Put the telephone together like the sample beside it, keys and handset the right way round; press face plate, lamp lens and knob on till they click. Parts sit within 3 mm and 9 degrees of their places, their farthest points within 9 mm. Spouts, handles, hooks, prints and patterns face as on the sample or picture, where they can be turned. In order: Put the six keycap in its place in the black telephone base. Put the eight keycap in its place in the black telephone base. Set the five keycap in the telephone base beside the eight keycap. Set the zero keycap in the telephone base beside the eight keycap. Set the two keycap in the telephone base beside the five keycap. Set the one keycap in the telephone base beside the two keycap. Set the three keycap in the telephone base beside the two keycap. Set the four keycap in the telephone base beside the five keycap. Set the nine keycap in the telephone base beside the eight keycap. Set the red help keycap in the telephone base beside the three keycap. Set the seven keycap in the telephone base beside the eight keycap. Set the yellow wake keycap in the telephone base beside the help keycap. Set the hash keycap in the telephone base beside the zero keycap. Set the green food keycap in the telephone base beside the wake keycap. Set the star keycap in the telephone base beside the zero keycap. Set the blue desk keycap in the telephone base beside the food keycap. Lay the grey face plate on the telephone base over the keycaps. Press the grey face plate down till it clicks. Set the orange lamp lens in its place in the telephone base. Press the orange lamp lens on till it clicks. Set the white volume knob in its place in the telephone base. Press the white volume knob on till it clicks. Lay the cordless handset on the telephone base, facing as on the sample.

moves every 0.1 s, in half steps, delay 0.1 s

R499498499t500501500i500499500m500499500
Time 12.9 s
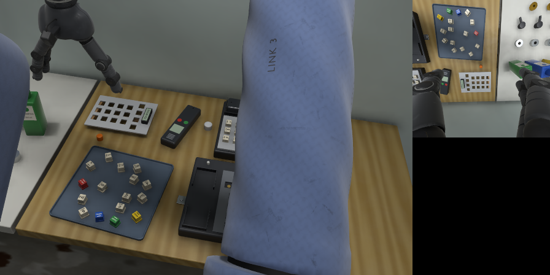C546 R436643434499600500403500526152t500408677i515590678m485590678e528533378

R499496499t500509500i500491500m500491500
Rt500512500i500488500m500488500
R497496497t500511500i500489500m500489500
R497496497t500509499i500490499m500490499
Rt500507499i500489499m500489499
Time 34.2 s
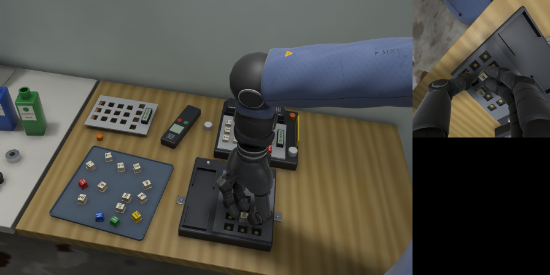C546 R532690380505599489443511582017t500481677i515521678m485521678e608554336

R497480500t500498499i500499500m500499500e499488493
R496474499m500497500
R490478499i500498500
R482486502
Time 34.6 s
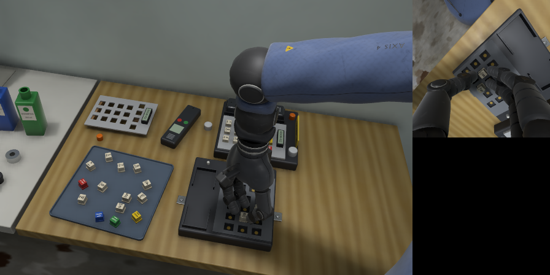C546 R532687380505599490443511582018t500480676i515521678m485521678e608552335

R458490509503500500500i500499500
R432490515504498501500e462494536
R410492518504498501500e445494550
R393496521504498501500e434498561
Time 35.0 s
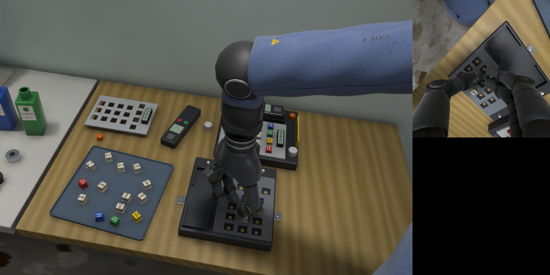C546 R524685382505599491443510581017t500479676i515520678m485519678e602550340

R384498524504498504500e430504563
R387498524504498504500e430506560
R388498525506498503500e426508559
R387498524506498503500e424508554
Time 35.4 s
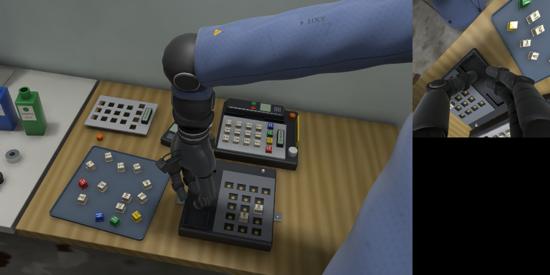C546 R497685388503600494441507581017t500479676i515519678m485519678e581549357

R387498524507498504500e423510550
R388500522e425510547
R403514519504498504500e431520544
R421526515504498504500e445526539
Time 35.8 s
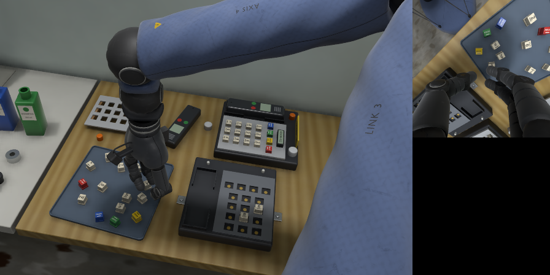C546 R473685393502600498440503580017t500479676i515519678m485519678e563551368

R449524509
R475514503
R492506500
hold
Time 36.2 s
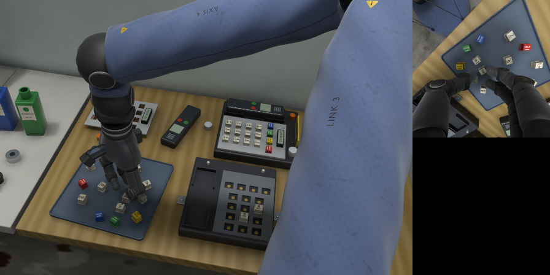C546 R464690395501600499440501580017t500479676i515519678m485519678e557554371

hold
R500510497
R500520494
R500528494503500500500
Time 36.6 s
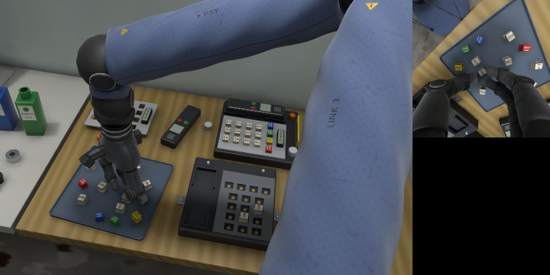C546 R464691395500600500440500580017t500479676i515519678m485519678e557555372

R500528497
R499522499500500500500
R499512499t500503501i500495500m500497501
Rt500504501i500494500m500496501
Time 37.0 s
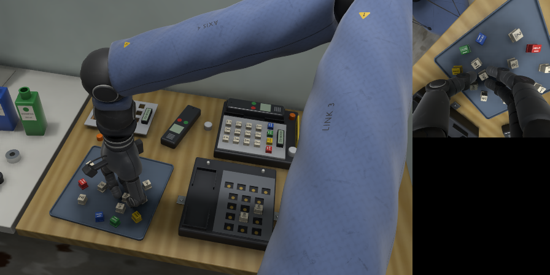C546 R464697395500600500440500580017t500479676i515519678m485519678e557559374

Rt500504500m500496500
Rt500506500i500494500m500494500
R496498499t500506500i500494500m500494500
Rt500501500i500498500m500499500
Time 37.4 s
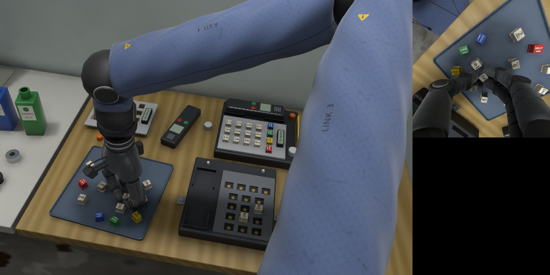C546 R464698395500600500440500580009t500483677i515514679m485515678e557560374

Rt500503498i500497498m500498498
hold
R499498499
R499490499i500498499
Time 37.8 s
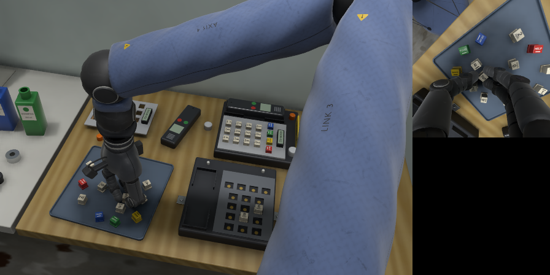C546 R464698395500600500440500580008t500484677i515513678m485514678e557560374

R501478499e503484491
R513458498499500499500e513468482
R530442496497500497500
R561448492496498496500
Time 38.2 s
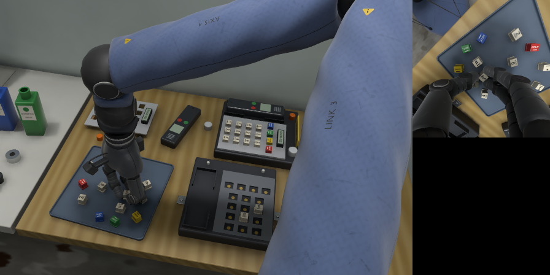C546 R466691395500600500440501580008t500484677i515513678m485514678e560554370

R589464489491498494500e563476458
R605482488490498493500e568484457
R613492488489498492500e566490458
R617498486489498492500e566494458
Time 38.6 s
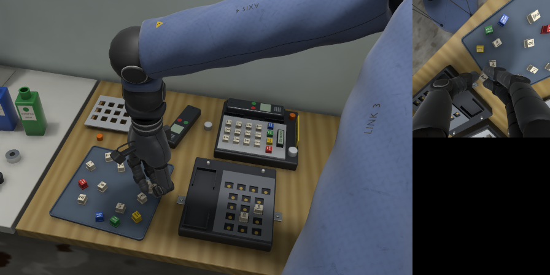C546 R487685392504600494438507579008t500484677i515513678m485514678e575549360

R616498488489496492500e560494459
R616498488490496490500e556496460
R614498486490498490500e549496461
R610498488490498490500e545494463
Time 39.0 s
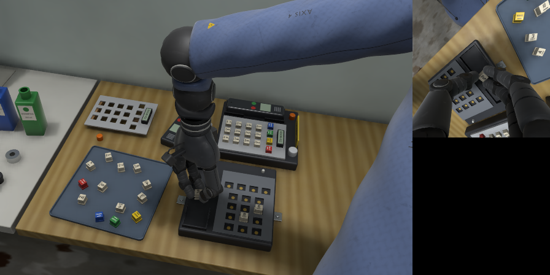C546 R509685390509599487437515576008t500484677i515513678m485514678e585548353

R599500488491498492500e537498469
R571504491493498493500e524502481
R541508495
R516510498
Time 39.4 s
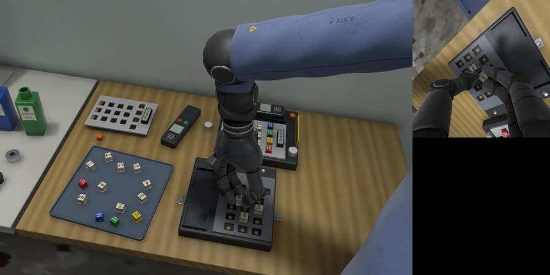C546 R531686387513597481437523574008t500484677i515513678m485514678e594547346

R504510499500500497500
hold
hold
R496498499
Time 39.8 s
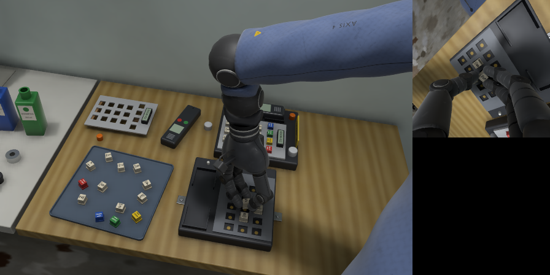C546 R534688387515597481437524574008t500484677i515513678m485514678e595549346

hold
hold
hold
R499498499497508500500
R499500499496516501500
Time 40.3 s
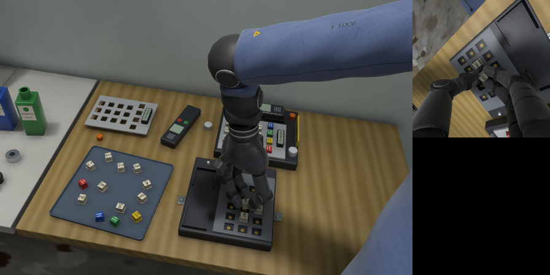C546 R533688387515597481437524574008t500484677i515513678m485514678e594549346

R497502500496520501500
R497502500497520500500
R496502499497512500500
R497504497
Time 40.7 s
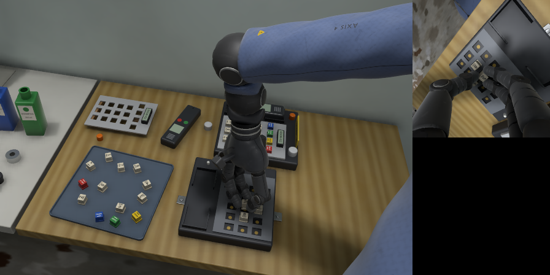C546 R533689387511596476448526581008t500484677i515513678m485514678e596551346

R497502500
R496500501t500502499i500498499
R496498501t500501500i500499500m500499500
R497498500t500499500i500501500m500501500
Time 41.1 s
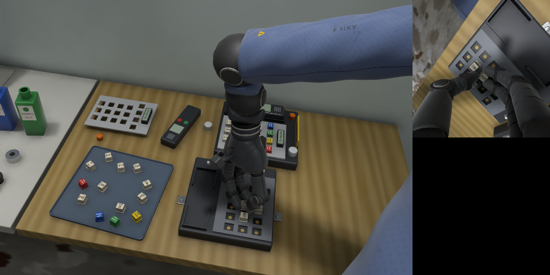C546 R533690388510596475449527582008t500484677i515513678m485514678e596552347

R497498500t500498500i500502500m500503500
Rt500497500i500504500m500504500
Rt500497500i500504500m500504500
Ri500505500m500502500
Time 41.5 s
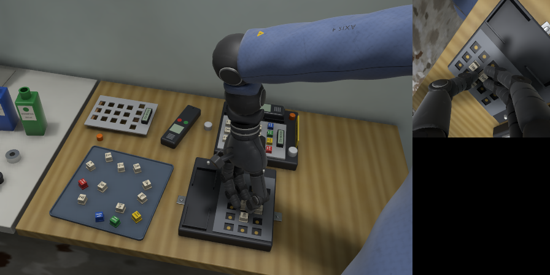C546 R533690388510596475449527582012t500482677i515515678m485517678e596553347

Ri500503500
Rm500501500
hold
R497496500
R497494500
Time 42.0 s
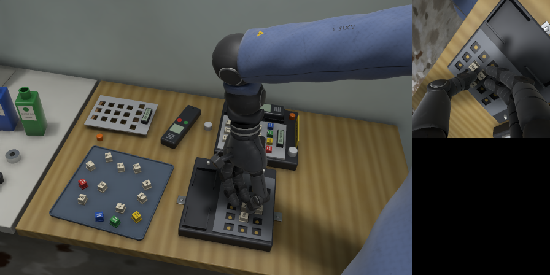C546 R533690388510596475449527582017t500480677i515519678m485518678e596553347

R497490500
R497482500e500488494
R496474499e499484493
R490478499500496500500e494486497
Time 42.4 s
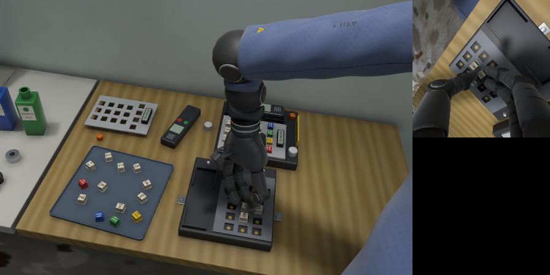C546 R533687388510596475449526582017t500480677i515519678m485519678e595551347

R482486502503492500500
R455492506504480501500
R427492512506464503500
R403494514507452504500e432486543
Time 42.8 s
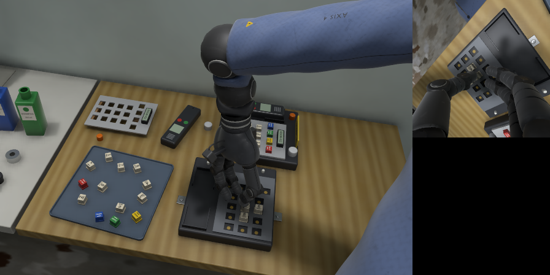C546 R526685389512597479440524576017t500479677i515519678m485519678e592548348

R387496518507446507500e423484544
R384496518507444507500e424488543
R384498518507442510500e427492540
R386498516506442511500e431496536
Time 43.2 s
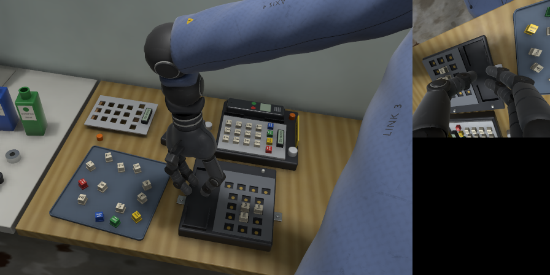C546 R499684394514599491411517541017t500479677i515519678m485519678e570544360

R384498518506442511500e431500533
R383498519503442511500e430502532
R384498521503444511500e432502529
R384498521502444513500e437506527
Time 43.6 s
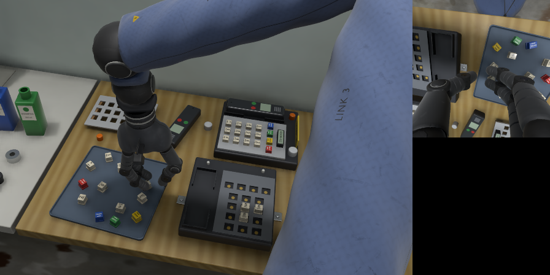C546 R477685398510599497401510505017t500479677i515519678m485519678e558543365

R388500519502444513500e439510525
R400514516500450511500e444518526
R418524515500458508500e451526527
R445524510500472506500e470524521
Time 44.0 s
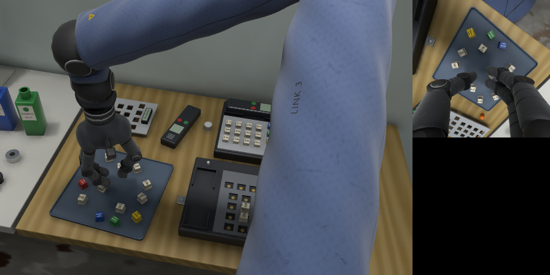C546 R452688403502600500407502463017t500479677i515519678m485519678e539545372

R472518503500486506500e489518511
R492508500e501510504
Re506506503
hold
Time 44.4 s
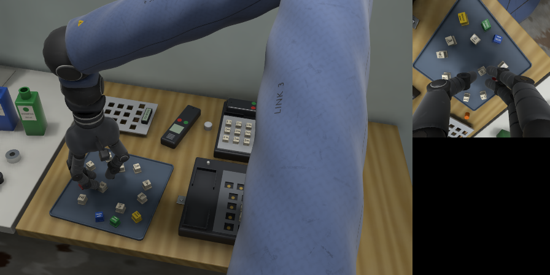C546 R449690404500600500410500457017t500479677i515519678m485519678e537547374

hold
R500510500
R503520500501502499500
R503526500
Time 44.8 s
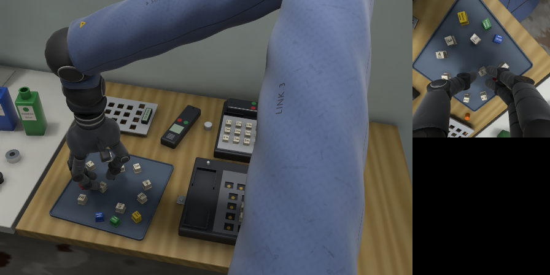C546 R449692404500600500410500457017t500479677i515519678m485519678e538548374

R499526499
R497522497
R499512499t500505500i500495500m500496501
R499504499t500506500i500494500m500496501
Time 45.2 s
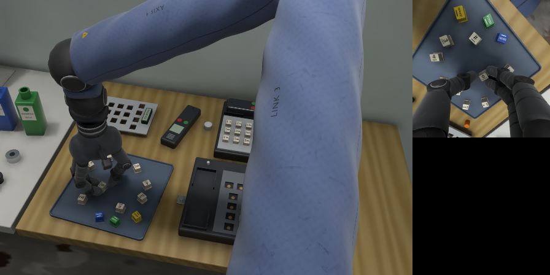C546 R449697404500600500409501458017t500480677i515519678m485519678e537552376

Rm500495500
Rt500506500i500494500m500494500
Rt500502499i500498499m500498499
Rt500504498i500497498m500497498
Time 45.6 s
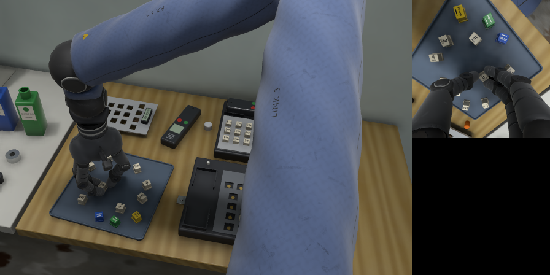C546 R449698404500600500409501458008t500484678i515515679m485515679e537552377

R497498500i500497498m500497498
R499490499
R500476497
R513456493500490500500e514466480
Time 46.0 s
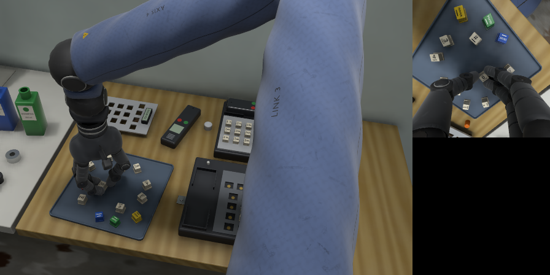C546 R450696404500600500409501458008t500485677i515515678m485515678e537552376

R531442486501478499500
R562448474501460496500
R587464465503442494500e558446453
R604482460504430493500e567452449
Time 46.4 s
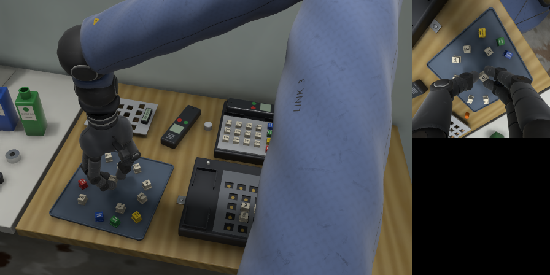C546 R460686400502600502421503439008t500485677i515515678m485515678e543542370

R611494455504426493500e576460446
R616498454506424494500e589470441
R614496455507424496500e598476437
R613496454508424497500e611488430
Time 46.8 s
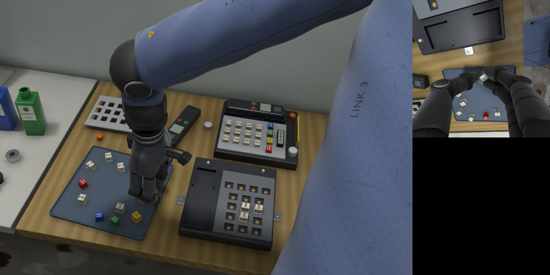C546 R484685391503600509466509406008t500485677i515515678m485515678e560532357

R613498454508426497500e621496420
R604498457507430499500e622508416
R597498461506434500500e622516410
R592498464506436500500e622524401
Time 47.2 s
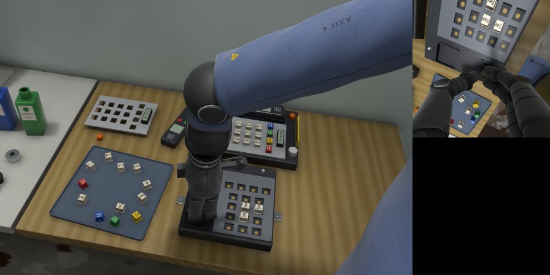C546 R509685382497599515519515403008t500485677i515515678m485515678e586531340

R589498464506440500500e618532394
R579498468504446501500e611544399
R559504477504460501500e596560423
R537512486503474500500e572566453
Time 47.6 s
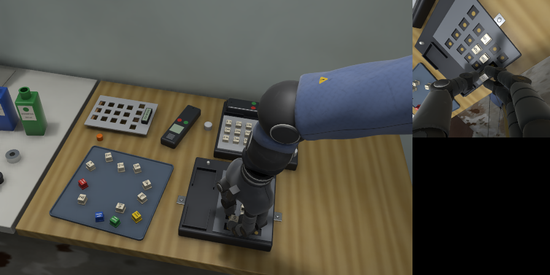C546 R527685375489598516557520420008t500485677i515515678m485515678e611537318

R514514494e542554483
R501508499e523534497
R497502500
hold
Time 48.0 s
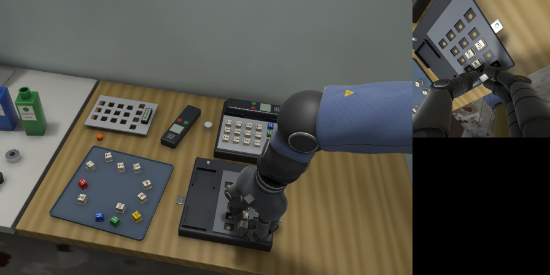C546 R531688374487598516563521425008t500485677i515515678m485515678e621548312

hold
R500500500504504504500e525528480
R503502500507506507500e544550467
R504506499504506507500
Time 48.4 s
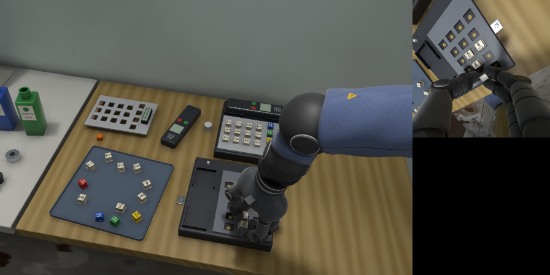C546 R531688374486597518561523424008t500485677i515515678m485515678e623550311

R499506499e525540488
R496502499e520536494
R499500496t500503499m500498500e518530490
Rt500501500i500499500m500499500e517530489
